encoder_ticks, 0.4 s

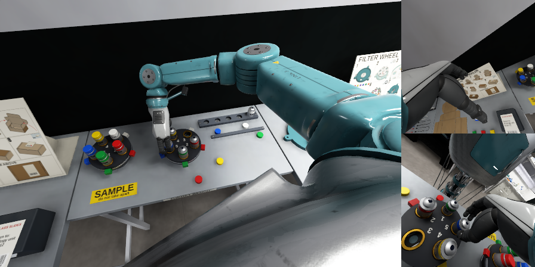R joints 83 22 -96 72 120 -85 -105, 421 -94 122, 0 1 -100, -87 49 1, 37, tips 15 20 124, 24 73 126, 7 73 125. L joints 108 58 -49 97 80 -112 33, 446 351 528, 0 0 -100, -100 0 0, 96, tips 15 12 123, 21 -106 124, 4 -106 125. Torso joints 392. Base. Head -31 54. Camera 105 -38 589, 50 -31 -81, -52 -85 0
2988,2298,957,2866,3414,1078,848,37,15,20,124,24,73,126,7,73,125,3277,2703,1488,3149,2956,773,2422,96,15,12,123,21,-106,124,4,-106,125,392,0,0,2048,1692,2660

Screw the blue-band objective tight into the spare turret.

3024,2124,884,2772,3280,840,377,33,15,24,124,24,68,126,7,70,125,3278,2702,1488,3148,2956,772,2423,96,15,12,123,21,-106,124,4,-106,125,391,0,0,2048,1694,2660
